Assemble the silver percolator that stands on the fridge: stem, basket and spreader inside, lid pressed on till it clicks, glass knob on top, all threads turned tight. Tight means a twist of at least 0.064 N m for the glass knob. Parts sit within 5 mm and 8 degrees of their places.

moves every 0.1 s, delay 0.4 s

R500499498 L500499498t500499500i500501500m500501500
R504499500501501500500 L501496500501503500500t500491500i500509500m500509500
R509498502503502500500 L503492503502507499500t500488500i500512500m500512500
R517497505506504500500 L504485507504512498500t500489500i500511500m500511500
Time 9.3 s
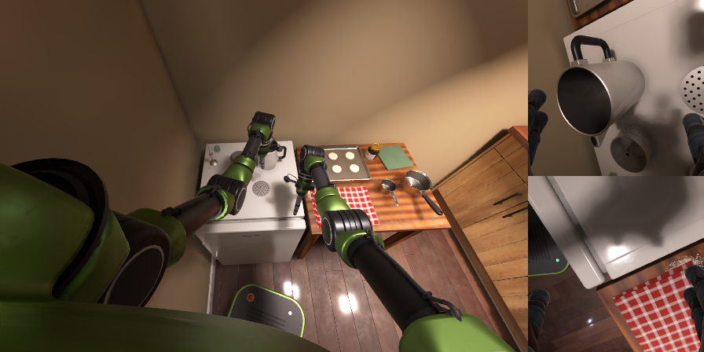C558 R540710356500600500533500594126t500425646i512574647m488574647e550628289 L504695411516588545471548417126t500575645i512426647m488426647e471633318

R523496506509505500500 L506480510505517498500t500489500i500511500m500511500
R527495506511506500500 L506476510506521498500t500489500i500511500m500511500
R529493506511507500500 L506475510506523499500t500489500i500511500m500511500
R530492505511507500500 L505475509506523499500t500489500i500511500m500511500
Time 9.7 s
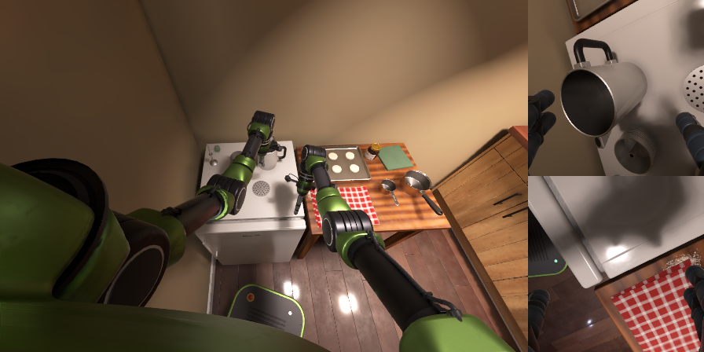C558 R542710357500600502535498594126t500425646i512574647m488574647e551629289 L505694412519587545467549419113t500566646i512436647m488436647e471633318

R531491504511507500500 L504475508506523500500t500489500i500511500m500511500
R530490501511506500500 L502475506506522501500t500489500i500511500m500511500
R531488500511507499500 L501475505505523501500t500489500i500511500m500511500
R530487498511507499500 L500475504505523502500t500489500i500512500m500512500
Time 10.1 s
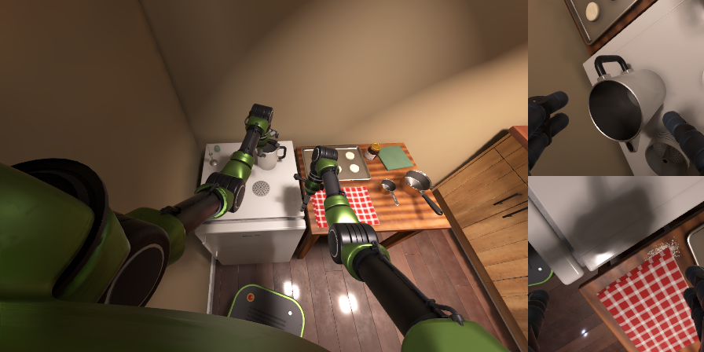C558 R551708360501599514542487590126t500425646i512574647m488574647e555635283 L507686416532583545450555433088t500553646i512448647m488448647e470632320

R530486497511507498500 L500475503505523502500t500488500i500512500m500512500
R530485496511507498500 L498476502506522503500t500488500i500512500m500512500
R530484494511507498500 L497477501506522503500t500494499i500504499m500504499
R530482492511507498500 L495478500505522504500t500484495i500513497m500513497
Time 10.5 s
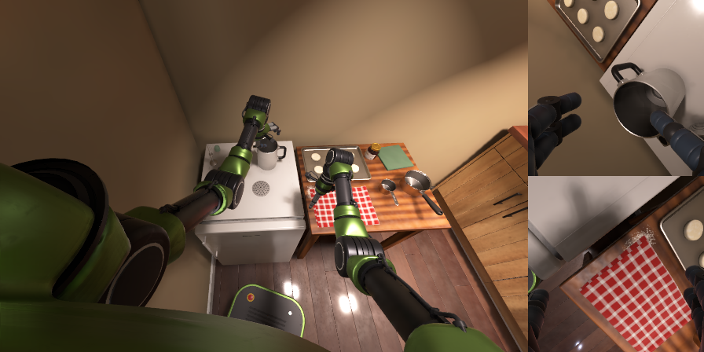C558 R562705361503596527549475584126t500425646i512574647m488574647e559640275 L508678419544581539433558454063t500541646i512460647m488460647e470630321

R529481491511506498500 L494477500505523504500t500494499i500504499m500504499
R528480489511506498500 L492477499505523505500t500486496i500511498m500511498
R528480487511507498500 L491477499505522506500t500506502i500497501m500497501
R526479486510507497500 L489479498504522507500t500506502
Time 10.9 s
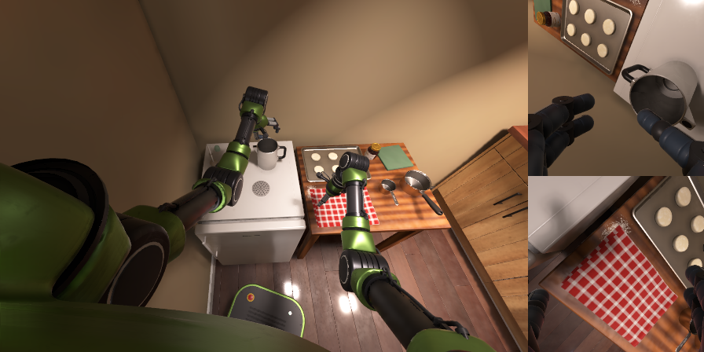C558 R572700360508592539555464575126t500425646i512574647m488574647e562645267 L507670420551580531422558478040t500529646i512471647m488471647e469629323

R525478485510507497500 L488479498504522507500
R524477484510506497500 L486479497504522508500
R523477483510506497500 L485479497504522508500
R522476482509506497500 L484479497504521509500
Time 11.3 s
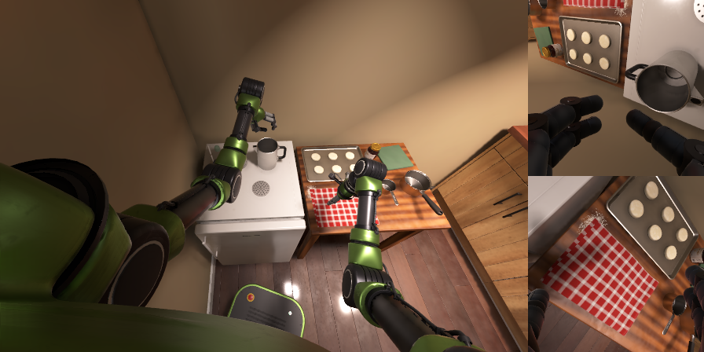C558 R583693357513586550560453565126t500425646i512574647m488574647e563649258 L505662420553582522416554504025t500521644i512478645m488478645e468627325

R521475481509506497500 L482480497503521509500
R520475480509506497500 L481480497503521510500
R519475479509506497500 L479480497503521510500
R517475478509506496500 L478480497503521511500
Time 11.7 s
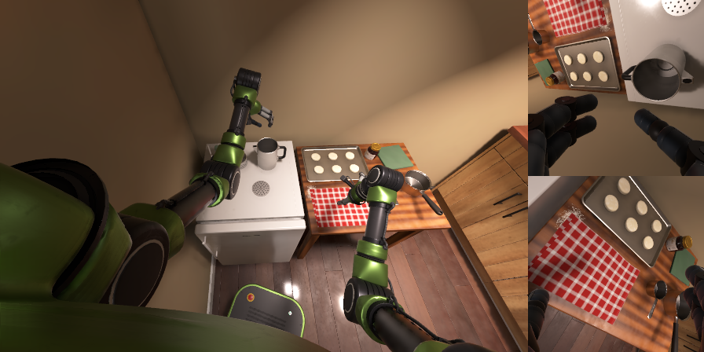C557 R591685351520579558562444554126t500425646i512574647m488574647e563652250 L500655419550586512416545529035t500527645i512474646m488474646e467626327

R516475478508506496500 L476479497503520512500
R515475477508506496500 L475479497502520513500
R514474477508506496500 L474479498502519513500
R513474477508505496500 L474479498502519513500
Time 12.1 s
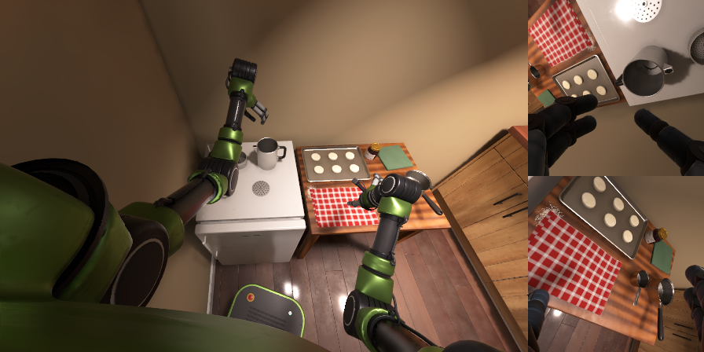C557 R598676345527571565564436543126t500425646i512574647m488574647e562655242 L493648418541591503421534552035t500527645i512474646m488474646e466624329

R512474476508505497500 L473478498501519514500
R511474476508505497500 L471477498501519514500
R510474475508506496500 L470476498501518515500
R508476478507505496500 L472478498501516514500
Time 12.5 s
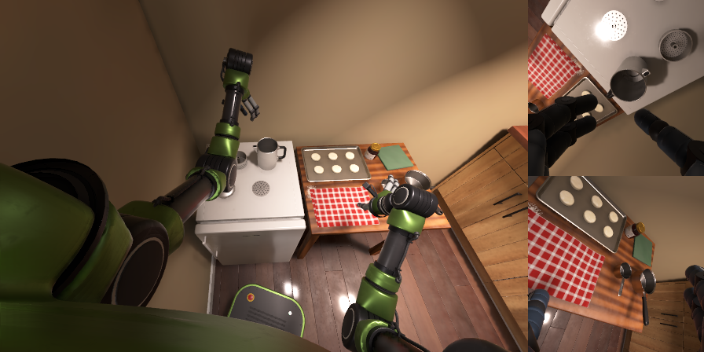C557 R604667337535563569563429532126t500425646i512574647m488574647e560656235 L484641418527596498432521571035t500527645i512474646m488474646e465622330

R506479481505504497500 L476481498500513512500
R504486487503503498500 L484487499500509508500
L492493499
R501497497
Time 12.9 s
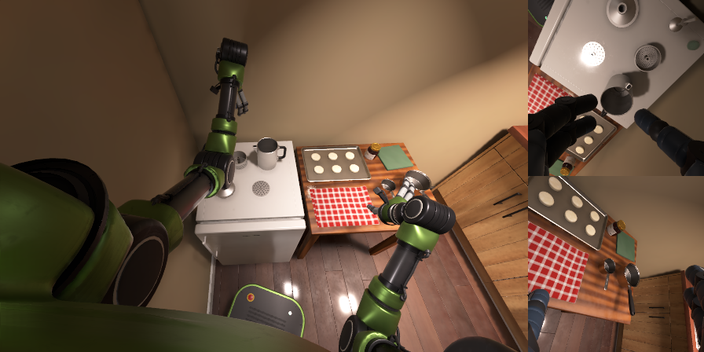C557 R607658329542555572562424522126t500425646i512574647m488574647e558657229 L473634418509599495448509585035t500527645i512474646m488474646e464621332

hold
hold
hold
hold
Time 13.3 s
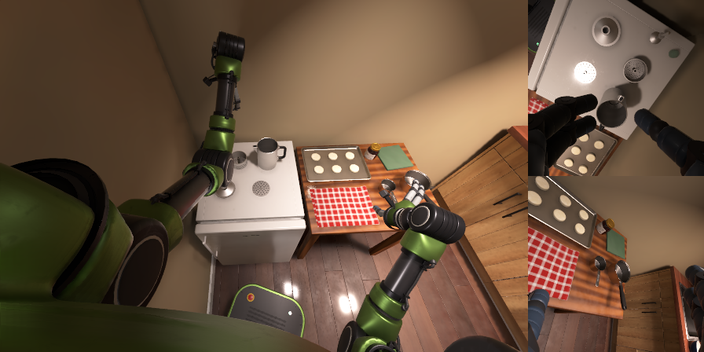C557 R609653326546551573560422517126t500425646i512574647m488574647e556657226 L468630418499600495456504590035t500527645i512474646m488474646e463620333

R500500498
R500499497 L500499497
hold
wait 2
B501501501
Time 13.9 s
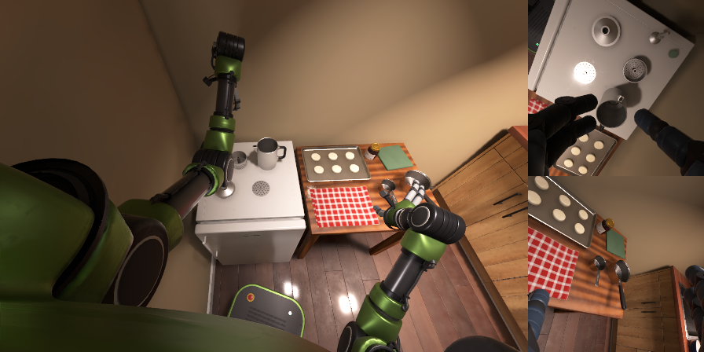C557 R609653325546551573560422517126t500425646i512574647m488574647e556657225 L468630418499600495456504590035t500527645i512474646m488474646e463620333

B508506509
L499499499 B520514522
B531522535
B537527542
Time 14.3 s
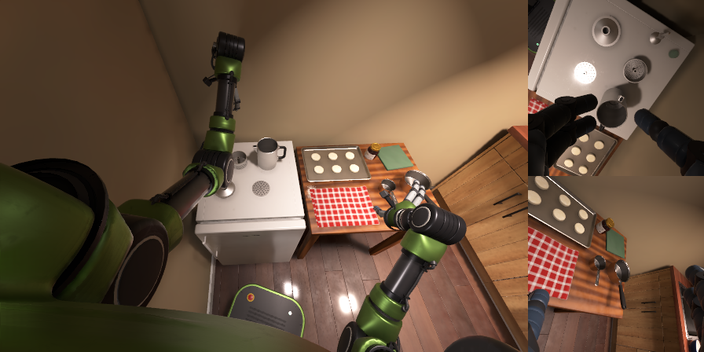C557 R609653325546551573560422517126t500425646i512574647m488574647e556657225 L468630418499600495456504590035t500527645i512474646m488474646e463620333

B538528543
B533524537
R499498495501500500500 B523517527
B510508513
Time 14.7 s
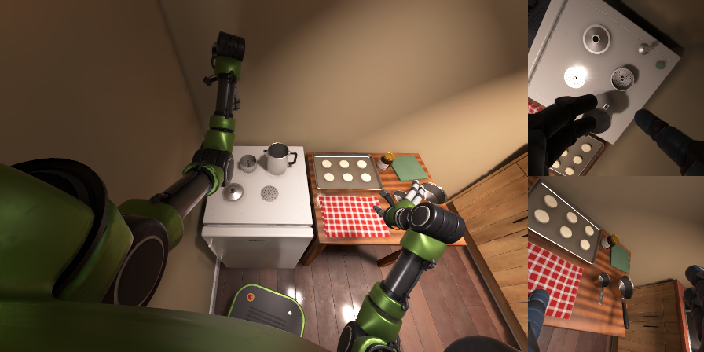C557 R608653327546551573561422516126t500425646i512574647m488574647e555657226 L467629419499600495456504590035t500527645i512474646m488474646e464620335

R504497486
hold
hold
hold
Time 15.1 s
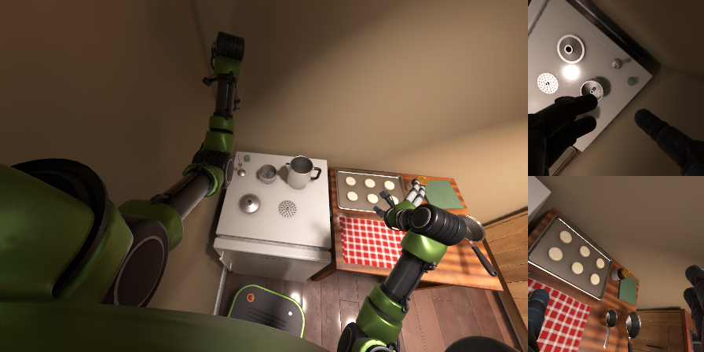C558 R609653323546552572560422517126t500425646i512574647m488574647e558657219 L468631415500600494456505590035t500527645i512474646m488474646e465620327

hold
hold
hold
hold
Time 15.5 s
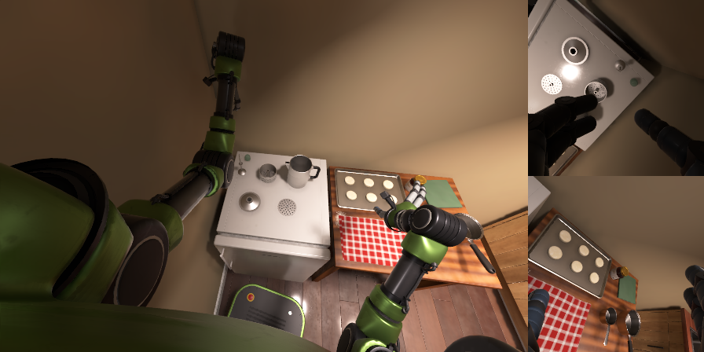C557 R609653326546551573561422516126t500425646i512574647m488574647e555657228 L468628418499600496456503590035t500527645i512474646m488474646e462620336

hold
hold
hold
hold
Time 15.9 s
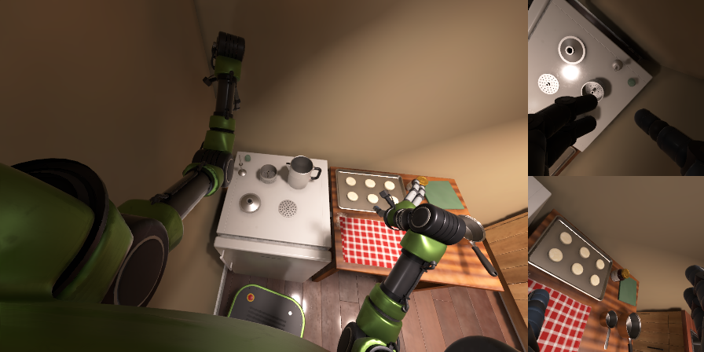C558 R609653324546551573560422517126t500425646i512574647m488574647e556657223 L468630417499600495456505590035t500527645i512474646m488474646e464620331

R499501501 L499502501
R499503499e500504501 L499504499e500503500
R499508497e500509501 L499507497e500508500
R500514497e501515502 L500512497e500514501
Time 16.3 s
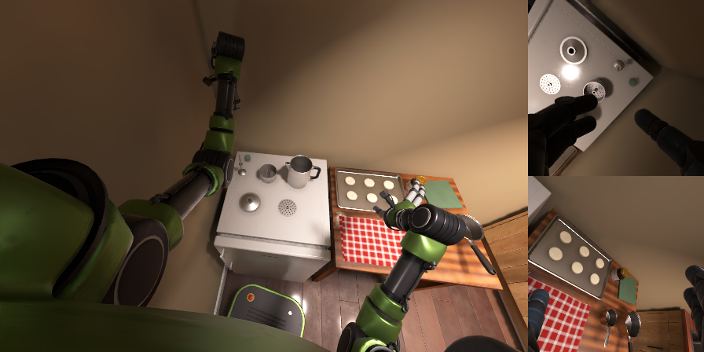C557 R609653325546551573560422516126t500425646i512574647m488574647e556657226 L468629418499600495456504590035t500527645i512474646m488474646e463620334

R500519498e501521502 L500518498e500519501
R500524499e501524502 L500524499e500523501
R500529500e500526500 L500530499e500527499
R500531500e499526499 L500531499e500528499
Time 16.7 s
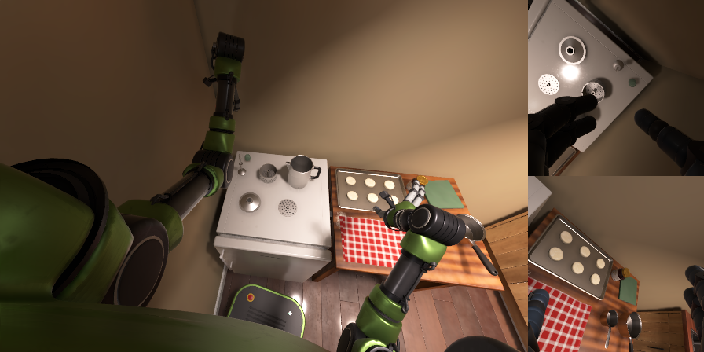C557 R609653325546551573560422517126t500425646i512574647m488574647e556657224 L468630417499600495456504590035t500527645i512474646m488474646e463619332

R500529499e500526499 L500529499e500527499
R500526498e500526500 L500525498e500525501
R500525498e501526501 L500524498e500524501
R500525498e501526501 L500524498e500525501
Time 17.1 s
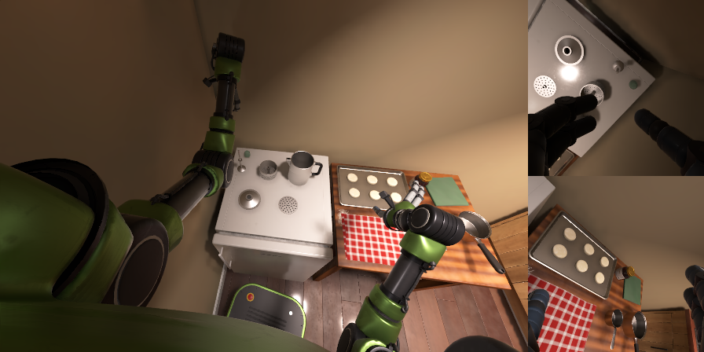C557 R609654325546551573560422516126t500425646i512574647m488574647e556656225 L468631418499600495456504590035t500527645i512474646m488474646e463619333

R500526499e501526501 L500526499e500525501
R500525499e501526502 L500525499e500524501
R500525499e501526501 L500525499e500525501
R500524499e501526502 L500524499e500524501
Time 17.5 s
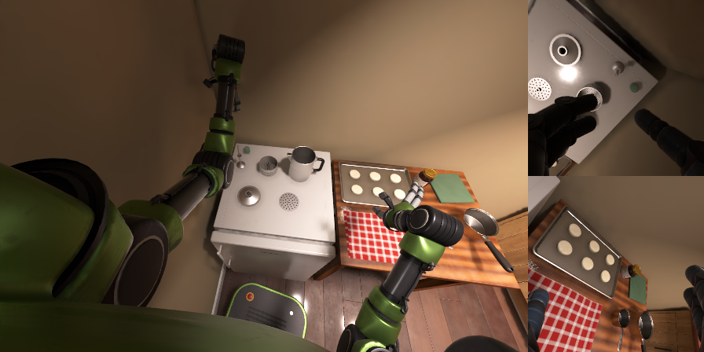C557 R609655325546551573560422516126t500425646i512574647m488574647e555656224 L468631417499600495456504590035t500527645i512474646m488474646e463620332

R500525499e501526501 L499525499e500525501
R500524499e501526502 L499524499e500524501
R499525499e501526501 L500525498e500525501
R499525499e501526501 L500525498e500525501
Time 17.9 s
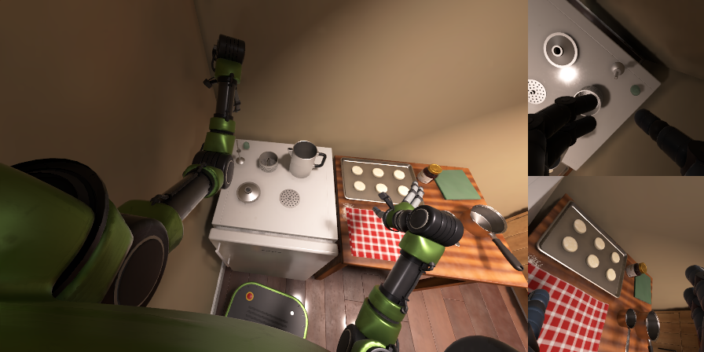C557 R609655325546551573560422517126t500425646i512574647m488574647e555656224 L468631417499600495456504590035t500527645i512474646m488474646e463620332

R500526499e501526501 L500525499e500525501
R500525499e501526501 L500524499e500525501
R500526499e501526501 L500525499e500525501
R500526499e501526501 L500525499e500525500
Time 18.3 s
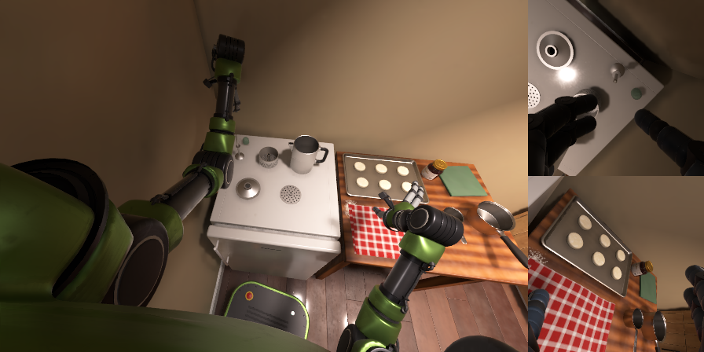C557 R609655325546551573560422516126t500425646i512574647m488574647e555656224 L468631418499600495456504590035t500527645i512474646m488474646e463620332

R500525499e501526501 L500525499e500525501
R500524499e501526502 L500524499e500525501
R500524499e501526502 L500525498e500525501
R500524499e501526502 L500523498e500524501
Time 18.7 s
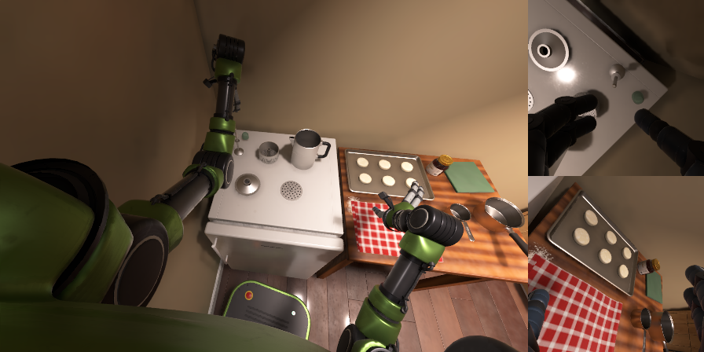C557 R609655325546551573560422516126t500425646i512574647m488574647e555656224 L468631418499600495456504590035t500527645i512474646m488474646e463619332

R500520498e502525503 L500520498e500523502
R500515498e502521504 L500514499e501518503
R500509499e502514504 L500509499e500511502
hold
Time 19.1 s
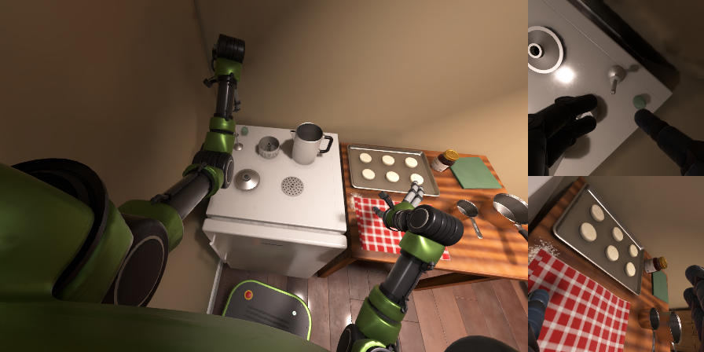C557 R609654325546551573560422516126t500425646i512574647m488574647e555656224 L468631418499600495456504590035t500527645i512474646m488474646e463619333

hold
hold
L501508498t500497500i500502500m500502500
L503516497t500495500i500504500m500504500
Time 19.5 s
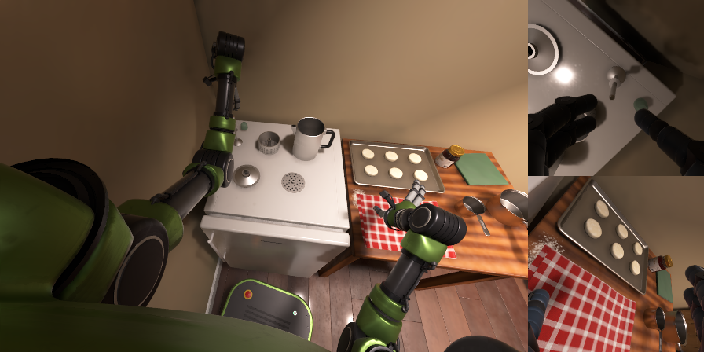C557 R609653325546551573560422517126t500425646i512574647m488574647e556657225 L468629418499600495456504590035t500527645i512474646m488474646e463620333

L504525496t500495500
L504528496t500496500i500504501m500504501
L502526497i500504501m500504501
L501520498t500496499i500502500m500502500
L500511499t500487496i500509497m500509497
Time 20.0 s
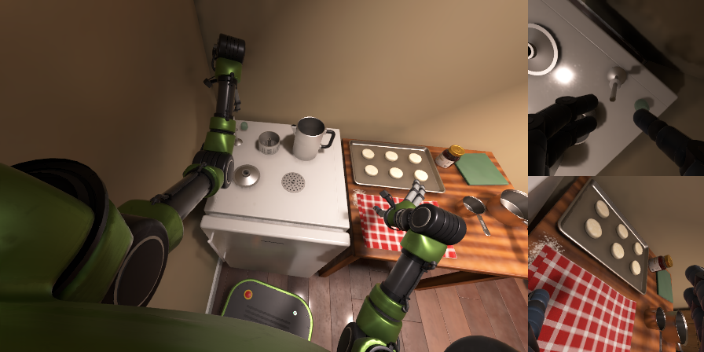C557 R609653325546551573560422516126t500425646i512574647m488574647e556657225 L468632417499600495456504590032t500525645i512475646m488475646e463621332

Lt500499500i500501500m500501500
Lt500503501
hold
hold
